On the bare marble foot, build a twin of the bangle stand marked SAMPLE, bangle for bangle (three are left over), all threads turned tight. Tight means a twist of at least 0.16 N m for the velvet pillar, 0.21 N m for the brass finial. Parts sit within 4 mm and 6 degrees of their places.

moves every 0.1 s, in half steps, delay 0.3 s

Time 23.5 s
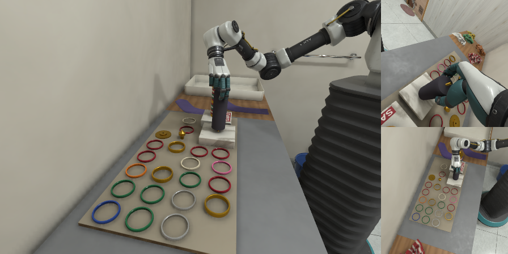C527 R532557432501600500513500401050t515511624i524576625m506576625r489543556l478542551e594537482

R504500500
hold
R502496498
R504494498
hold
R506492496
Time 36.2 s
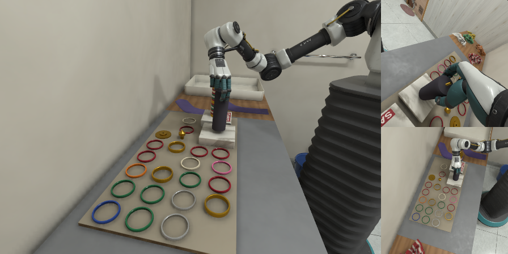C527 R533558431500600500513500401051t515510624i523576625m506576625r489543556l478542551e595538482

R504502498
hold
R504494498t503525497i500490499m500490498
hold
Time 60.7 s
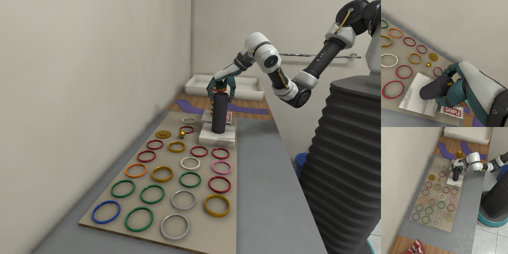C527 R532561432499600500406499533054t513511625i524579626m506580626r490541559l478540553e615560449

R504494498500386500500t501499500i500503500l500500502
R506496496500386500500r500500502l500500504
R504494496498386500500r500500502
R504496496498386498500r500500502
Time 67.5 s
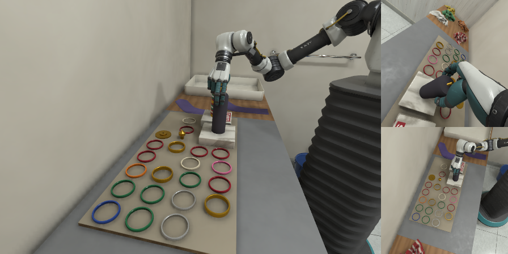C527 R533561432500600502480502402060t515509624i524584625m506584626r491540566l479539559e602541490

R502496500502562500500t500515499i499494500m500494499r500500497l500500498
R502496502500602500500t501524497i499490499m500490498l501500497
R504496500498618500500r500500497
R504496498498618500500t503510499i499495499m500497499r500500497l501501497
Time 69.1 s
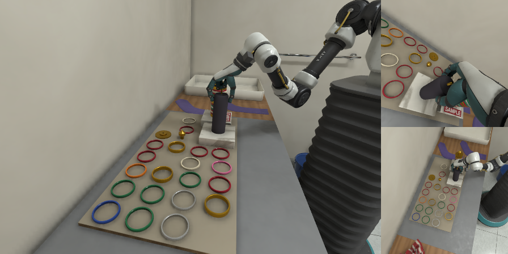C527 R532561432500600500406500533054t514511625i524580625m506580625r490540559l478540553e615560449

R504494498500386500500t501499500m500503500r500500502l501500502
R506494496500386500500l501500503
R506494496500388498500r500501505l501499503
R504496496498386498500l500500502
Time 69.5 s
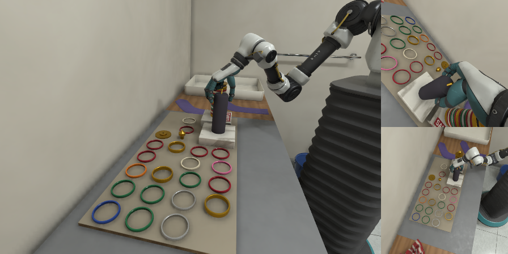C527 R532561432499600501405500469064t514506625i524586625m506585625r490539559l478539554e612556474

R502496498498386498500r500501503l500500502
R502494498498382498500t501509500i500490500m500490500r500500503l500500503
R502494498498380498500t501505500i500497500m500497500r500500502l500500502
R504494496496390498500t500505500i500495500m500495500l500500502
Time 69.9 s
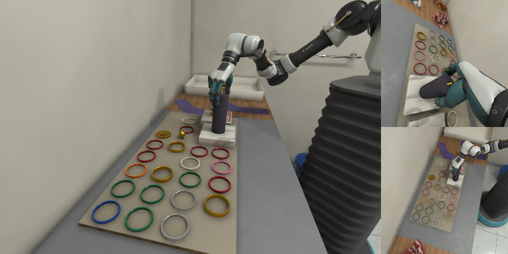C527 R533561432500600502450501414064t515507625i524586625m506586625r490540564l479539557e605543491

R504494496496432500500t500501500
R504494496498476500500t500514498i499492499m500492498r500500498l500501499
R504496498500500500500t501527495i499487498m500487497r500500497l501500497
Rt502533493i499485498m500486496l501500497
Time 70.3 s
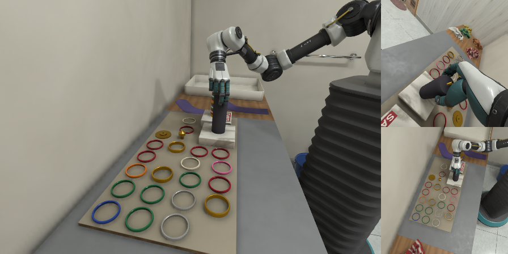C527 R533561432500600500510500400055t516511625i524581625m506581625r490540566l479539559e597539484

Rr500500497l501501497
Ri498484497m500485496r500500497l501501497
Rt502530494i498485498m500486497
R504496498500518500500t502528494i498487498m500487497r500500497l500500498
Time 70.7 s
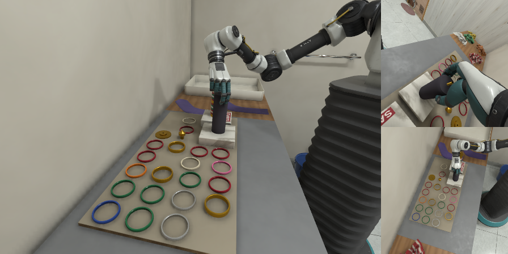C527 R533561432499600500513500401050t515513624i524578625m506578625r490540563l479539556e596539482

R502496498500540500500t502526495i499488498m500489498l500500498
R502496498500558500500t502525496i499489498m500490498r500501497l500500498
R502496498500564500500t502523496i499490498m500491498l500501498
R502496498500564502500t502522497i498491499
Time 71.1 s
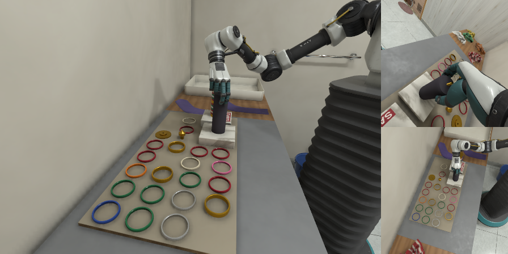C527 R533561431500600500508500400050t515512625i524577625m506577625r490540560l479540554e596539483

R502496498500564502500t503521497m500491498r499501499
R502496498500564502500l500501499
R502496498500564500500t503522497
R502496498500564500500r500501499
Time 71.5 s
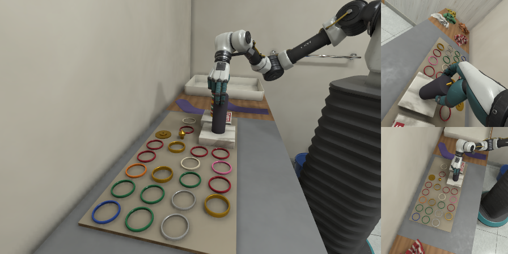C527 R533561431499600500463500407051t515512625i524578625m506578625r490541557l479541552e604541492

R502496498500566500500
R502496498500566500500
R502496498500566500500
R502496498502564500500
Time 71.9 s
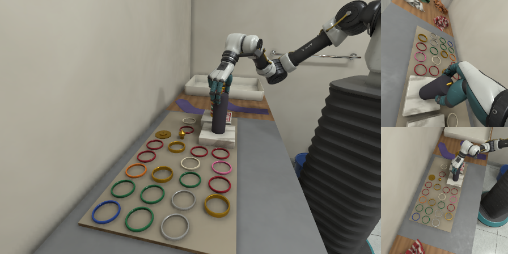C527 R533561432500600500433500426051t515512625i524578626m506578625r490542556l478542551e607545492

R502496498502564500500
R502496498502564500500
R502496498502564500500t502520497m500491498r500501500
R502496498502564500500t501509499i500496499m500496499
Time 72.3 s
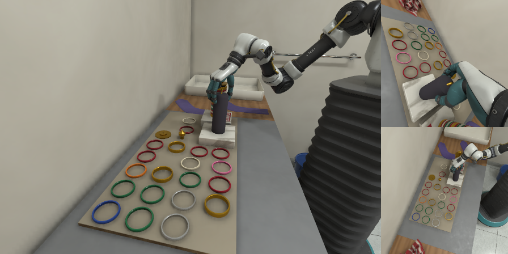C527 R532561432500600500406500465051t515512625i524578626m506578625r490542556l478542551e612556477

R504498498502564500500t500499500i500501500m500501500r500499500
R504496498502564500500r500499500
R504496498502564500500i500501500m500501500
R502496500502546500500t501498500i500502500m500502500
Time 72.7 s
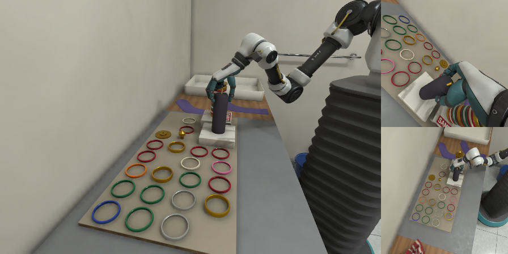C527 R532561432499600500400499505052t515511624i524579625m506579625r490543556l478542551e615560459

R502498500502518500500t501494500i500507500m500507500r500500501l500500501
R502498502502472500500t500495500m500507500r500500503l500498504
R502498500500426500500t500498500m500504500r500499503l500499503
R502498500500396500500r500499507l501498505
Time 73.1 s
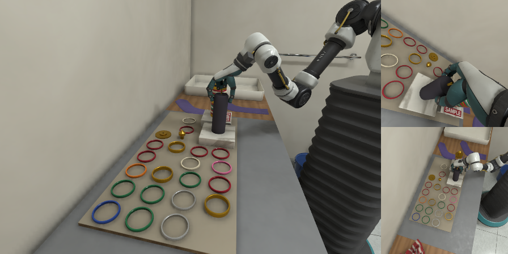C527 R532561432499600500406499535058t515509625i524582626m506582625r490542556l478542551e615560448

R504496500500386500500l500500503
R506496498500386500500l500500503
R506494496500386498500r500500502l500500502
R506496494500386498500r500500502
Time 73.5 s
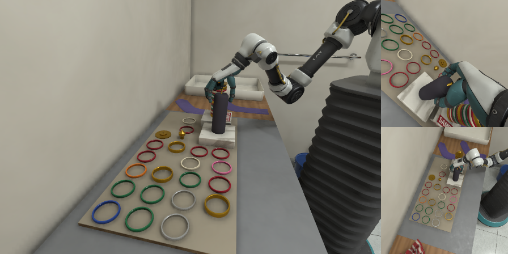C527 R532561432499600501402499480065t515507625i524587626m506587625r490541563l479540556e613558469

R504494496500384498500
R504496496498384498500t500502500i500499500m500498500l501499502
R502494498498380498500t500511500i500489500m500489500
R502494498496378500500t500502500i500497500m500496500
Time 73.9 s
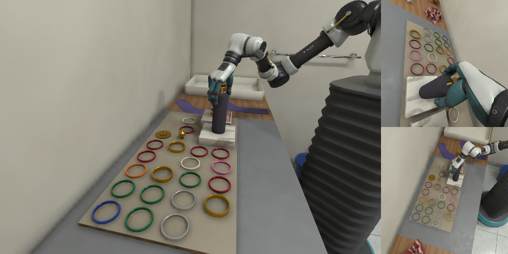C527 R533561432500600502433501426065t515507625i524587626m506587625r490541565l478540558e609548488

R504494496496404500500t500511499i499495500m500495499r500500499l500500499
R504494496498452500500t500503499i500498499m500497499l500501500
R504494498500504500500t500517498i499491499m500491498r500500498l500501498
R504494498500538500500t501528495i499486498m500487497r500500497l501500497
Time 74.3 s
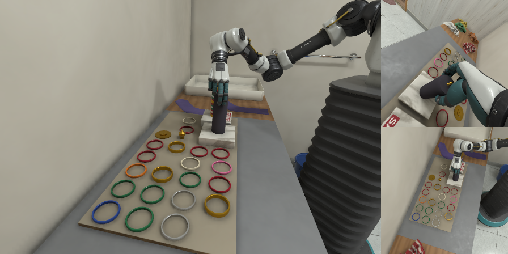C527 R533561432499600500508500400055t516511625i524581626m506581625r490541566l479539560e597539483

R502494498500556500500t502533493i499485498m500486496l501500497
R502494498500564500500t503534492i499484497m500484496r500500497
R502496498498566500500r500500497l500500498
R502496498498566502500t503531493i498485497m500485496l500500498
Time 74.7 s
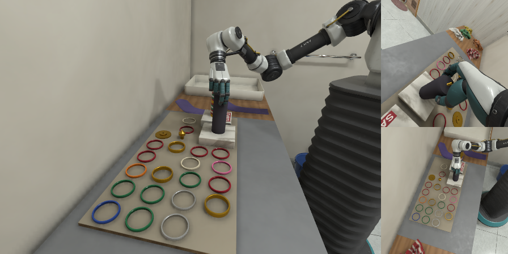C527 R533561432499600501500501400051t515512624i524578625m506578625r490541563l479539557e597539485

R502496498500564502500t503529494i498486498m500486497r500500497l500500498
R502496498500564502500t503526495i498488498m499487497l500501498
R502496498500564500500t503524496i499489498m499488497r500501497l500501498
R502496498500564500500t503522497i499489499m500489498l500501498
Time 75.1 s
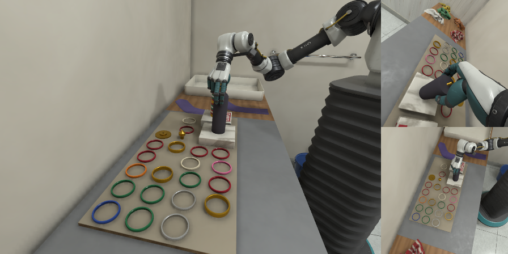C527 R533561432500600500454500411050t515513624i524578625m506578625r490540560l479539554e605542493

R502496498500566500500t502521497i499490499m500490498
R502496498500566500500t502520497r499501499l500501499
R502496498500566500500i499491499r499501499l500501499
R502496498502564500500
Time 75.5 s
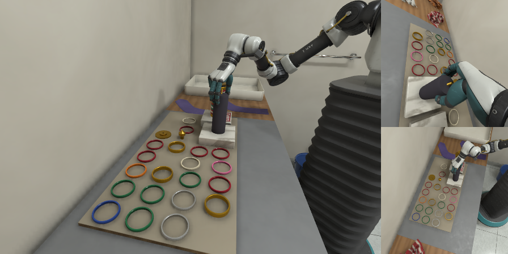C527 R533561432500600500423500437051t515512624i524578626m506578625r491541557l479541552e609549488

R502496498502564500500t504522497i498490499r500501499
R502496498500486500500
Rt507522497m500489497
hold
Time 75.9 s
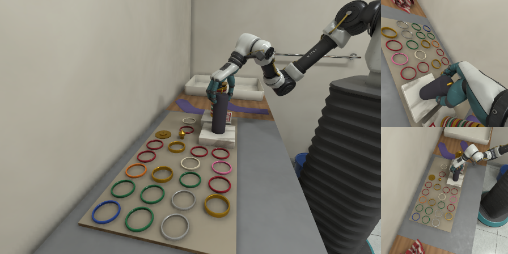C527 R533561432500600499404500473051t512512624i524578626m506578626r490542556l478542551e613557473

hold
Rt498522496
Rt497524496i499489498
hold
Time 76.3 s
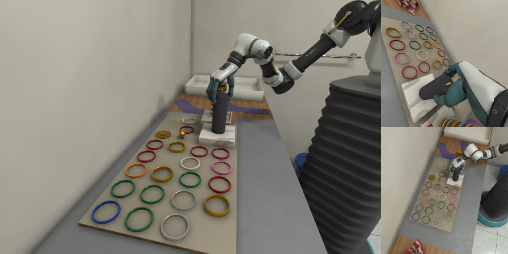C527 R532561432500600499409499458051t520512625i523578626m505577625r490543556l478542551e612554480

R502498498500502500500i500489498m501489497
R502498498502514500500t497524496
R504496498502526500500
R504496496502532500500
